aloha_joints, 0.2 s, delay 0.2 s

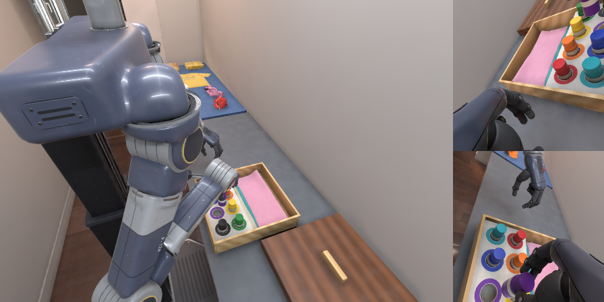R joints -44 -34 15 132 26 -66 -30, 231 -65 165, 0 0 -100, 49 87 0, 22, tips 15 28 124, 24 66 125, 6 64 125, -10 43 56, -22 42 51. L joints -67 -62 40 118 54 -33 -25, 280 217 111, 1 -1 -100, -73 68 -1, 42, tips 15 -18 124, 23 -75 125, 6 -75 125, -10 -40 66, -21 -39 59. Torso joints 722. Base. Camera 64 -524 750, 29 72 -63, 93 -38 -1
[-1.165, -1.074, 0.706, 2.056, 0.949, -0.570, -0.443, 0.43, 0.015, -0.018, 0.124, 0.023, -0.075, 0.125, 0.006, -0.075, 0.125, -0.010, -0.040, 0.066, -0.021, -0.039, 0.059, -0.775, -0.595, 0.260, 2.312, 0.453, -1.156, -0.522, 0.23, 0.015, 0.028, 0.124, 0.024, 0.066, 0.125, 0.006, 0.064, 0.125, -0.010, 0.043, 0.056, -0.022, 0.042, 0.051, 0.722, 0.000, 0.000, 0.000]

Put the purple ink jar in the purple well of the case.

[-1.129, -1.059, 0.731, 1.995, 1.058, -0.585, -0.593, 0.43, 0.015, -0.018, 0.124, 0.023, -0.075, 0.125, 0.006, -0.075, 0.125, -0.010, -0.040, 0.066, -0.021, -0.039, 0.060, -0.771, -0.703, 0.157, 2.235, 0.407, -0.956, -0.526, 0.08, 0.016, 0.040, 0.121, 0.023, 0.060, 0.124, 0.006, 0.059, 0.123, -0.010, 0.043, 0.056, -0.021, 0.041, 0.051, 0.722, 0.000, 0.000, 0.000]
